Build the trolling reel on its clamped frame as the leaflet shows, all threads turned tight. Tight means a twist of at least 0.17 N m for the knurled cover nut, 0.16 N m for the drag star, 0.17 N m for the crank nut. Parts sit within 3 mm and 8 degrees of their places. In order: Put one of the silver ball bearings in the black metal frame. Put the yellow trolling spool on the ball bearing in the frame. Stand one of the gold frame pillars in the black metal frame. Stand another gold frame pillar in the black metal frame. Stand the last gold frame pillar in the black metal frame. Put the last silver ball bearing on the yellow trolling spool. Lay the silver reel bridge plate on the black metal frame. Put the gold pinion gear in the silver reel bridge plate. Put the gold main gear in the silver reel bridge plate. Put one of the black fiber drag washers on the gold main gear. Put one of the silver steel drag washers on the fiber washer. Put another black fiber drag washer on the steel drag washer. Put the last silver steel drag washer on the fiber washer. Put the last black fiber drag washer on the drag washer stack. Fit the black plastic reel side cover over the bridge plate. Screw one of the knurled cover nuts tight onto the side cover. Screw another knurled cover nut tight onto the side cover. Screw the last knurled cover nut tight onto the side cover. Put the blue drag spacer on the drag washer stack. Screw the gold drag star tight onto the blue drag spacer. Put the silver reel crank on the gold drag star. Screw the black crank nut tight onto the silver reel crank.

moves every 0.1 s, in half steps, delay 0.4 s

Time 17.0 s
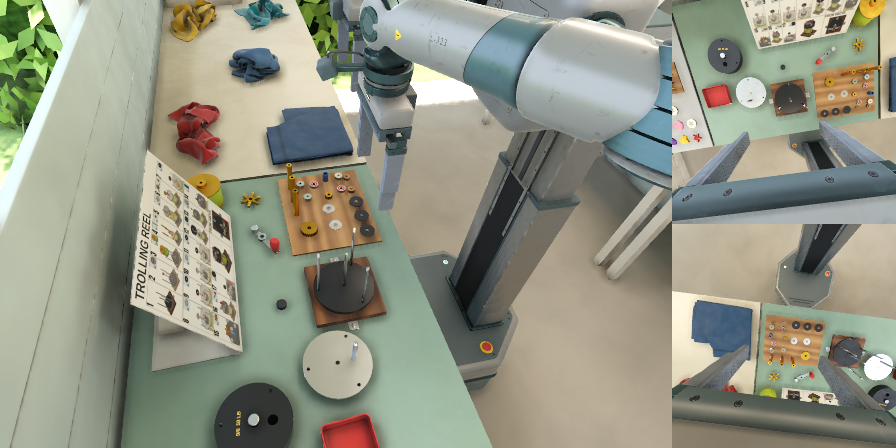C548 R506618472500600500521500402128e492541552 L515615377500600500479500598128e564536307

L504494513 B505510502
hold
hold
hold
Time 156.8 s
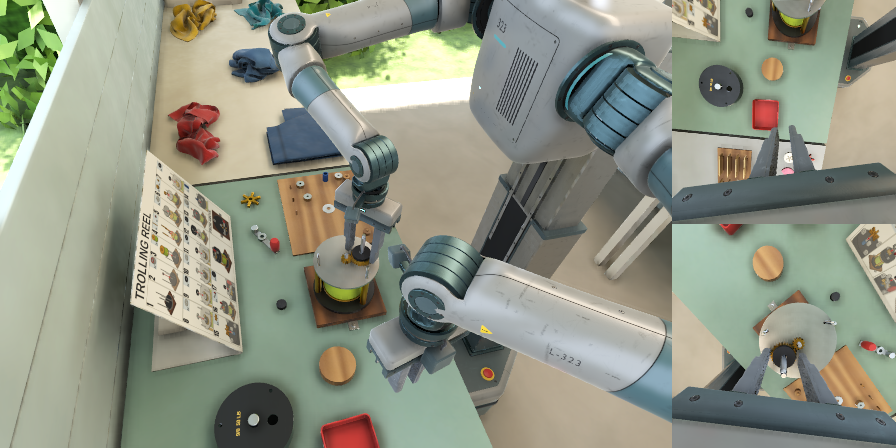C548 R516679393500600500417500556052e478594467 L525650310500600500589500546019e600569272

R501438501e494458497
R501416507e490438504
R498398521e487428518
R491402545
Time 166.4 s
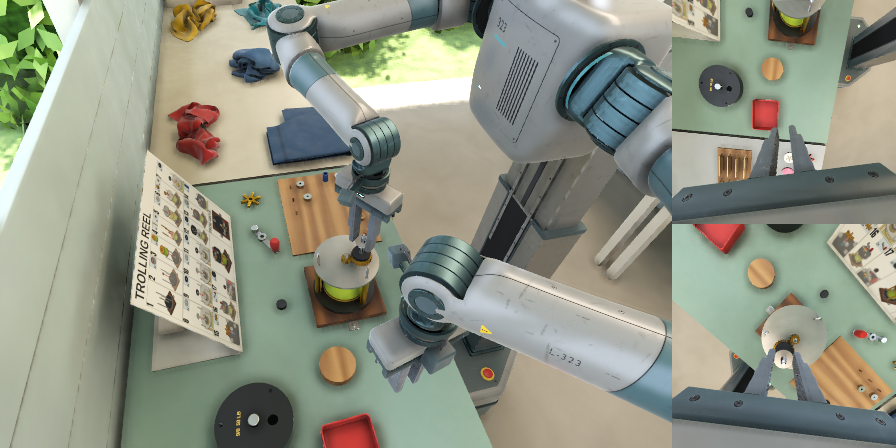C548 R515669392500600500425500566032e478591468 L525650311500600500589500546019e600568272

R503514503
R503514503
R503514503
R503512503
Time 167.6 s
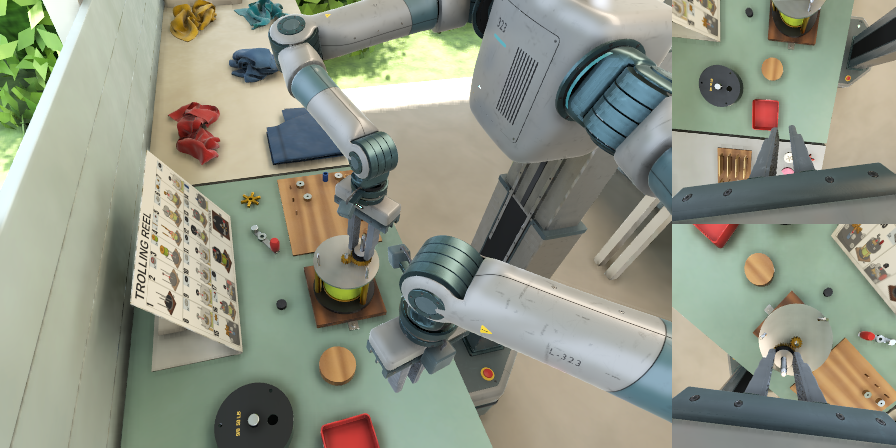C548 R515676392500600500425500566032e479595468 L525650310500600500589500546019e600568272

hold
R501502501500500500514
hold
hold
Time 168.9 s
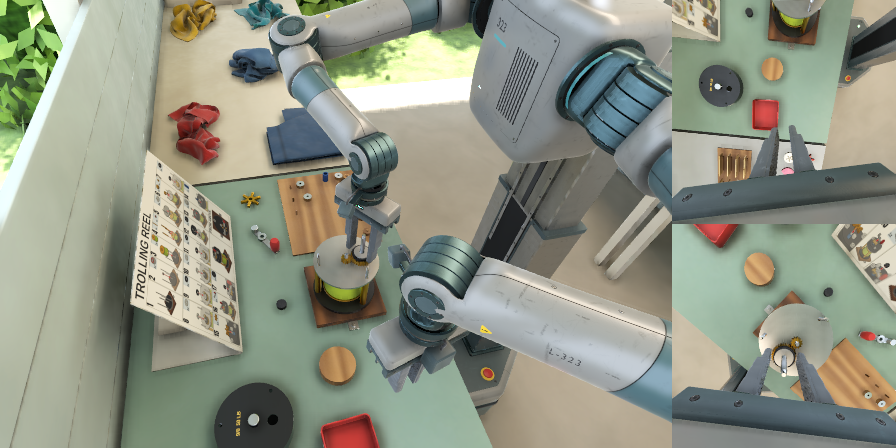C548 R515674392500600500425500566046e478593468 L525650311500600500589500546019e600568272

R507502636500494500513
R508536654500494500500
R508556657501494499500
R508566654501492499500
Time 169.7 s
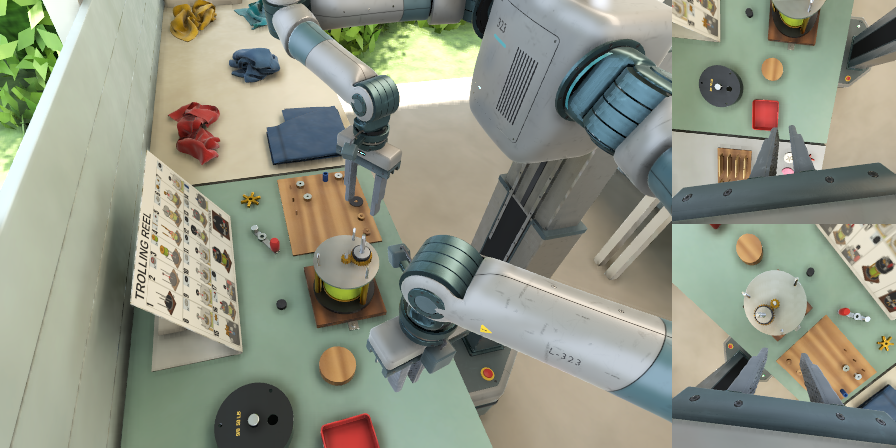C548 R516665421500600499422500563059e474588497 L525650311500600500589500546019e600568272

R508598632501494501500
R508600617501494501500
R506598595500494500500
R505590568
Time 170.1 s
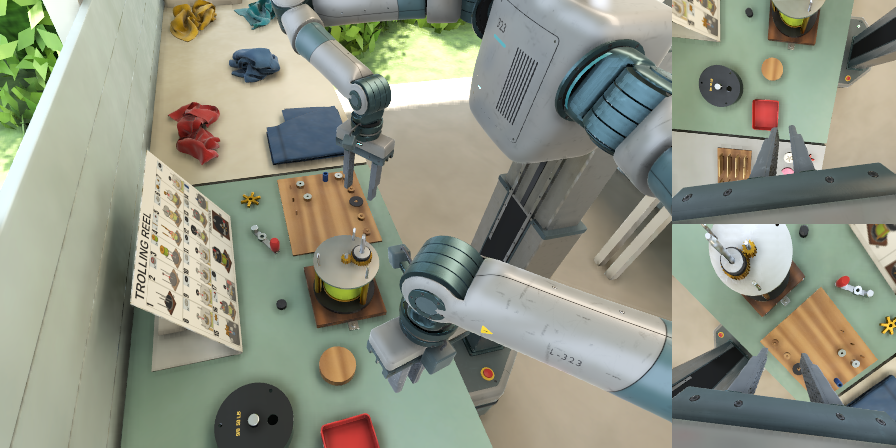C548 R517680448500600500419500559059e479596522 L525650311500600500589500546019e600568272

R502576542500496500500e529534536
R503556523e515524513
R500536508
hold
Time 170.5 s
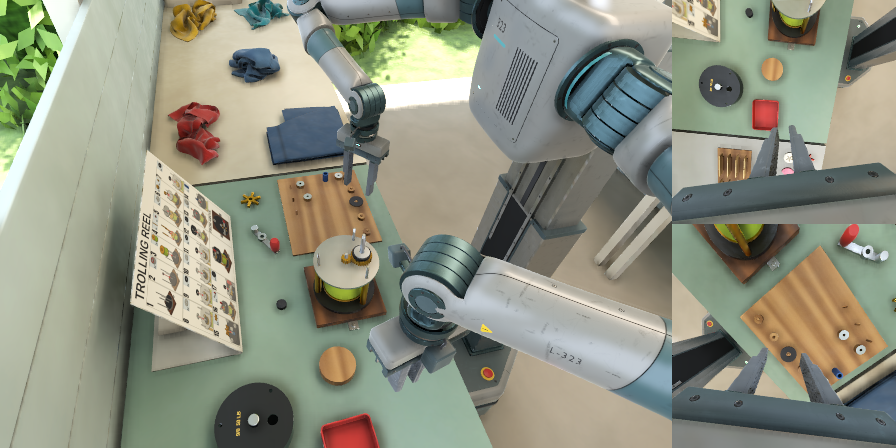C548 R518695463500600500417500556059e487604539 L525650311500600500589500546019e600569272

R501506501
hold
hold
R501504501
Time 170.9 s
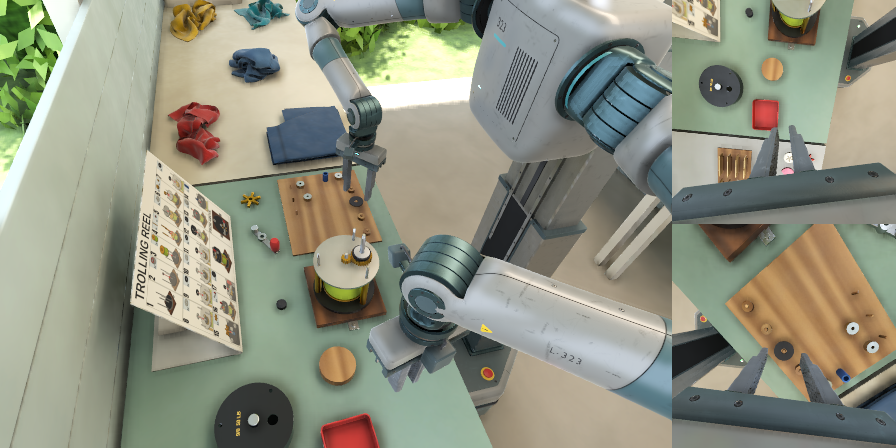C548 R518704467500600500417500555059e489608541 L525650311500600500589500546019e600568272

R501510501
R501520501
R501526501
R501528501
R501526501
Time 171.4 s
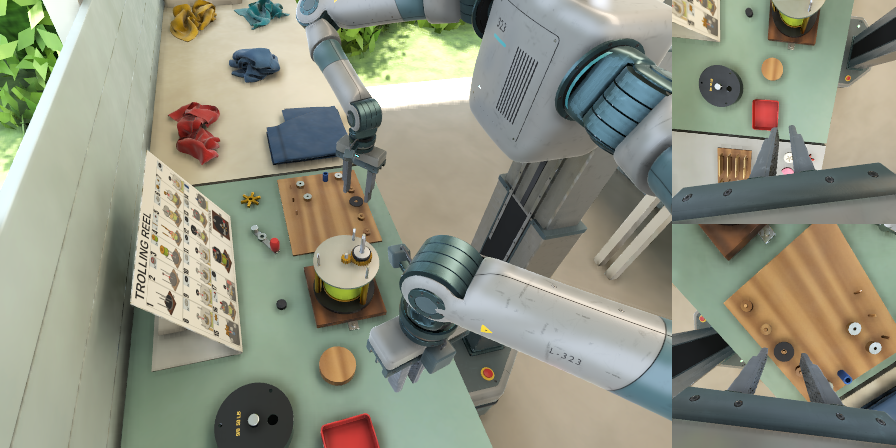C548 R518705467500600500417500555059e489608541 L525650311500600500589500546019e600568272

R501520501
R501512501500500500460
R501506501500500500460
R501502501500500500460
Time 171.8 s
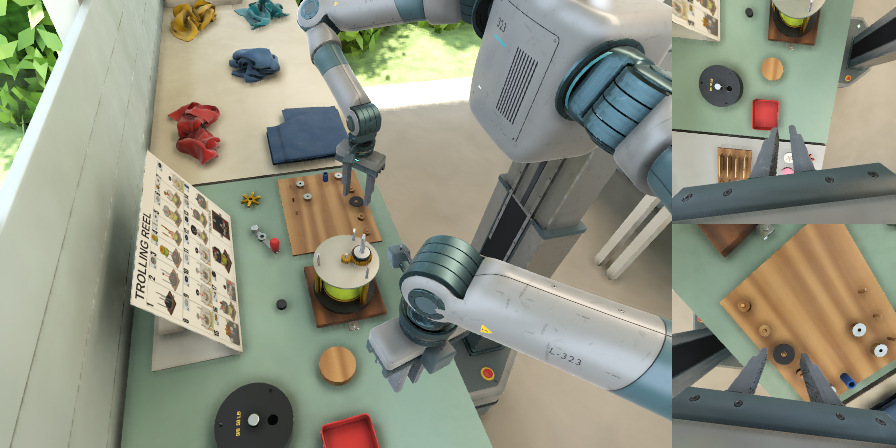C548 R518709467500600500417500555059e490611541 L525650311500600500589500546019e600568272

R501500501500500500490
R501500501499500501490
R501500501499500501490
hold
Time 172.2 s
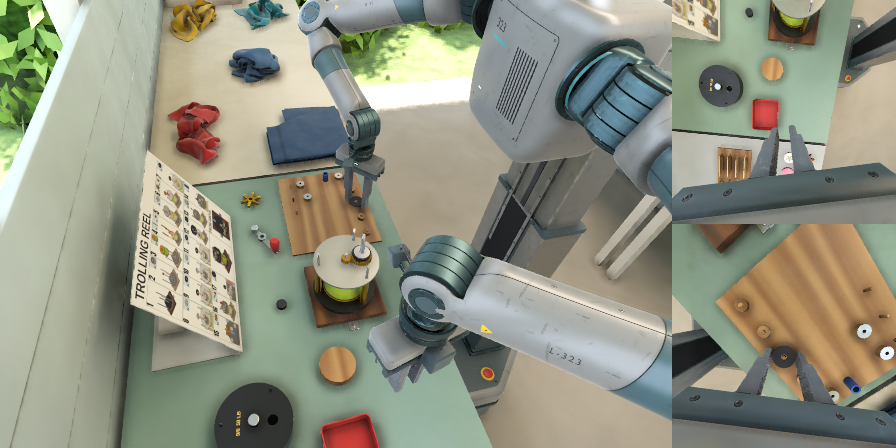C548 R518711467500600500417500555041e490612540 L525650311500600500589500546019e600568272

hold
hold
hold
R501486501
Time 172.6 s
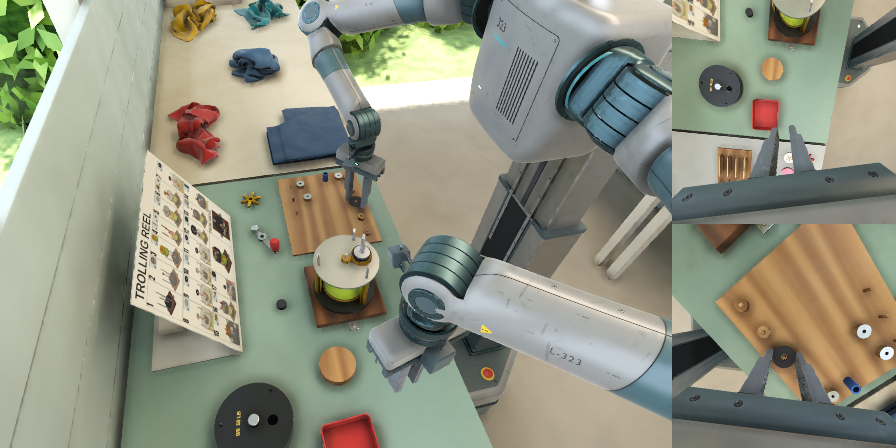C548 R518711467500600500417500555041e491612541 L525650311500600500589500546019e600568272

R501470501e492480497
R502444493e485468493
R502422482e476456481
R501402458e464450457
R498390432e453446429
R498386407501500499500e445446397
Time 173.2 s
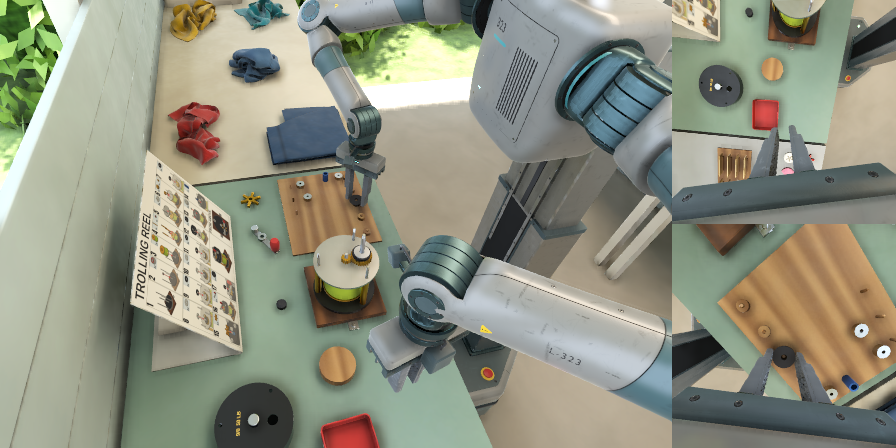C548 R518707466500600500417500555041e490610541 L525650311500600500589500546019e600569272

R500386388e445444372
R502392376e449442359
R500398368e458440354
R500406363e468442353
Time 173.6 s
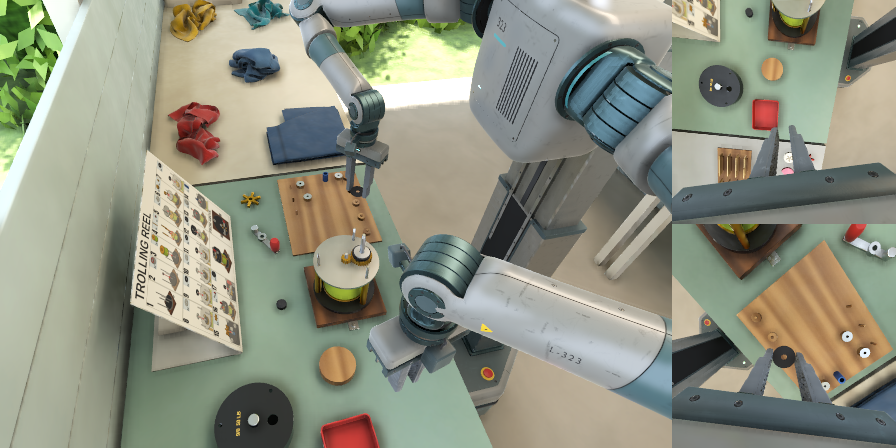C548 R517691457500600499417500555041e483602531 L525650311500600500589500546019e600569272

R500410360
R499416356
R498422354
R499436359
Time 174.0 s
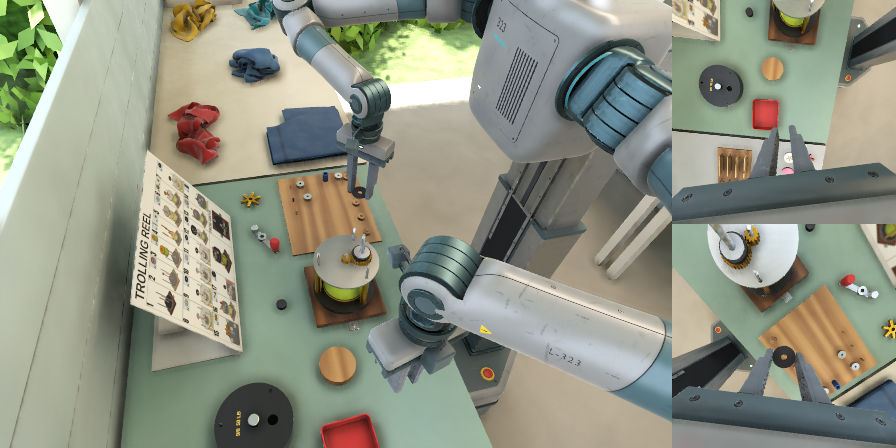C548 R517674435500600500417500555041e475592508 L525650310500600500589500546019e600568272

R499448367
R500470385e517482394
R500490408e517494417
R501508441e513506445
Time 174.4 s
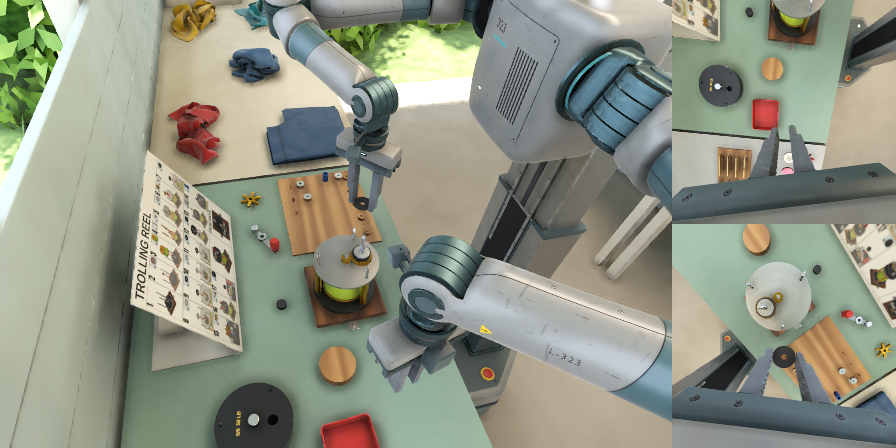C548 R516661412500600501417500555041e474585484 L525650310500600500589500546019e600568272

R502516470e507512473
R502514490
hold
hold
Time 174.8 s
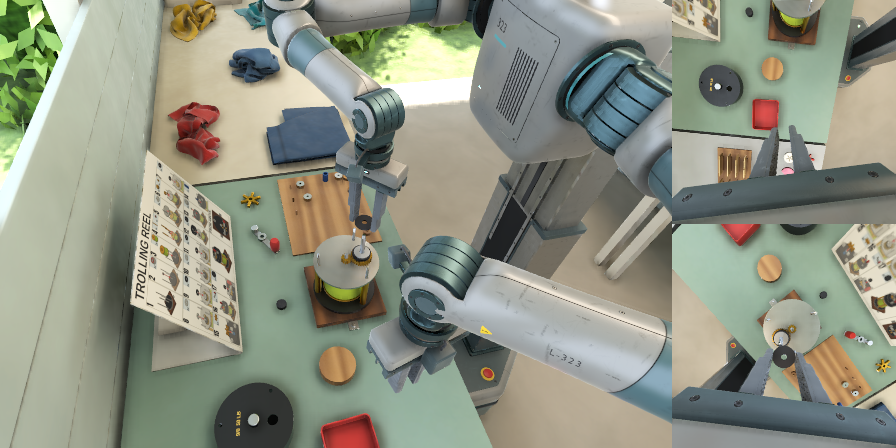C548 R516658395500600501417500555041e477583469 L525650310500600500589500546019e600568272

hold
hold
R501502504
R501504504
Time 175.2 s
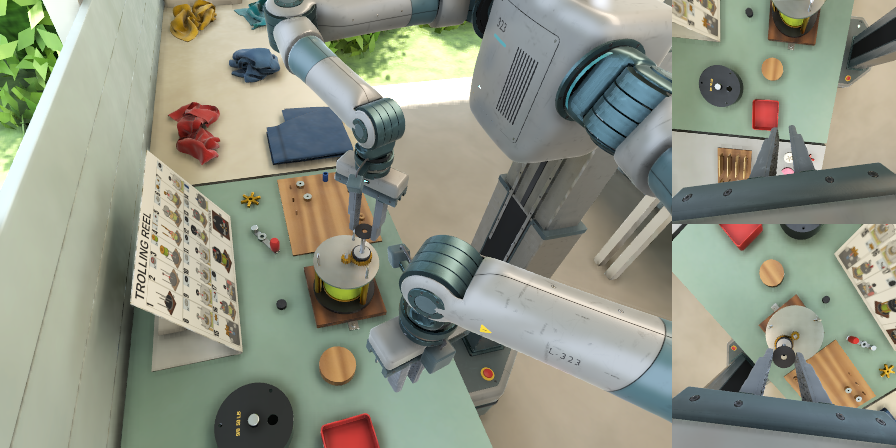C548 R516660393500600500417500555041e477584468 L525650311500600500589500546019e600568272

R501508504
R503508503
R501508501
R501508501
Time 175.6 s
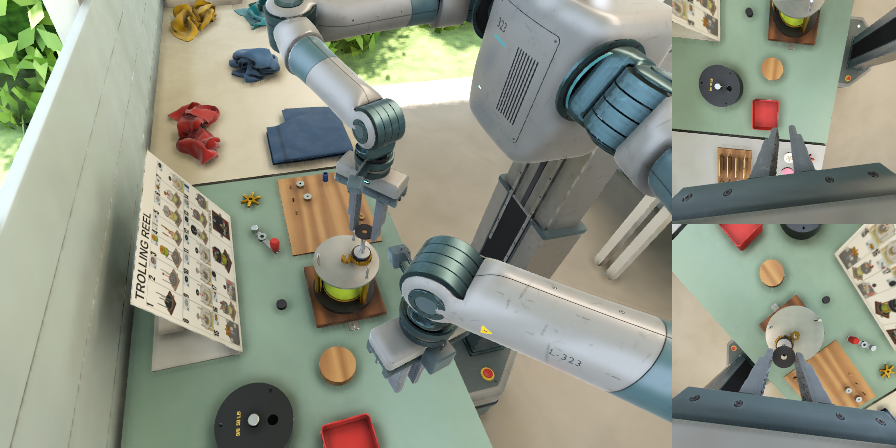C548 R516661393500600500417500555041e477584468 L525650310500600500589500546019e600568272

R500508503
R501508504
R501508504
R503510503
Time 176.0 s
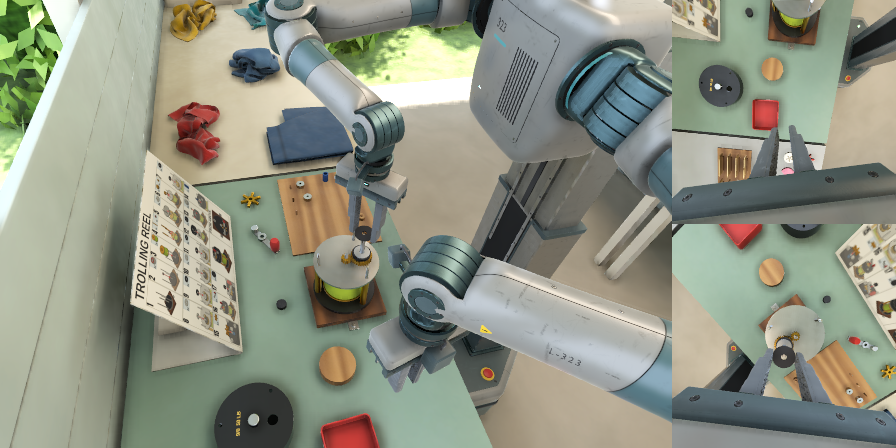C548 R516662393500600500417500555041e477585468 L525650311500600500589500546019e600568272

R503512503
R501514501
R501514501
R501512501
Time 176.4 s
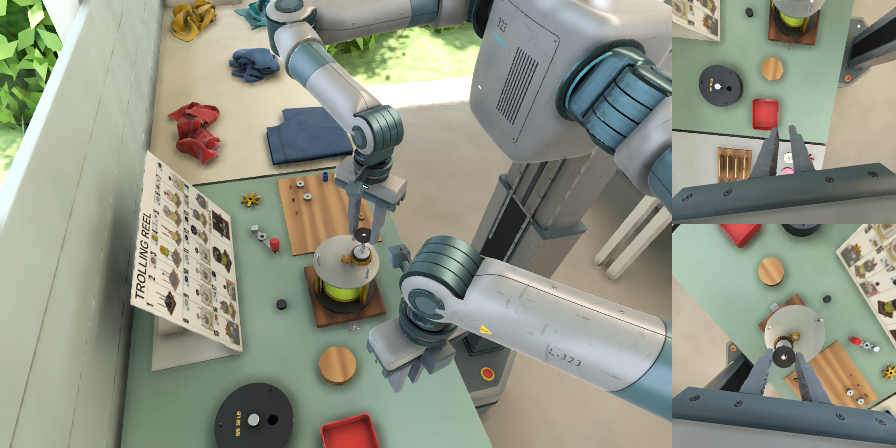C548 R516664393500600500417500555041e477586468 L525650311500600500589500546019e600568272

R503512503
R503512503
R503514503
R503514503
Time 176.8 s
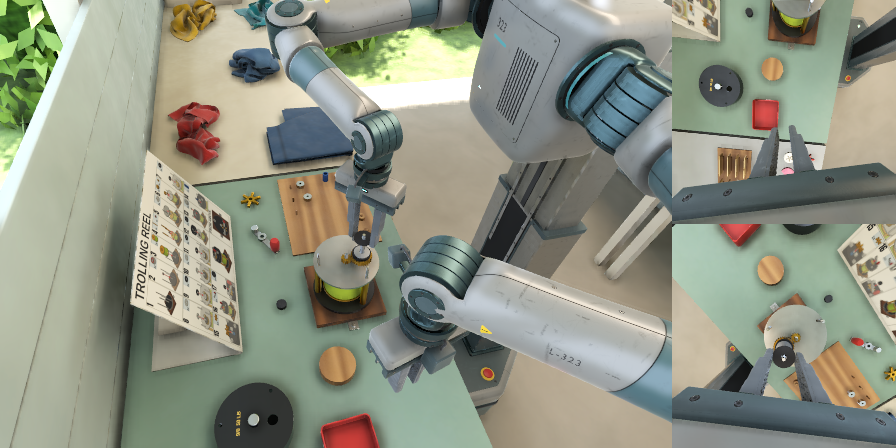C548 R516666393500600500417500555041e477588468 L525650310500600500589500546019e600568272

R503514503
R500514503
R500514503
R500514503
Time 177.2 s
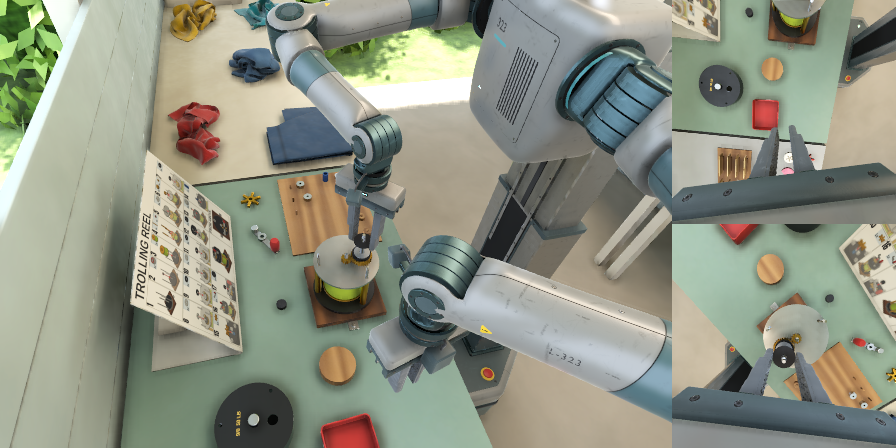C548 R516669393500600500417500555041e478590468 L525650311500600500589500546019e600568272

R501512501
R503512503
R503514503
R503514503
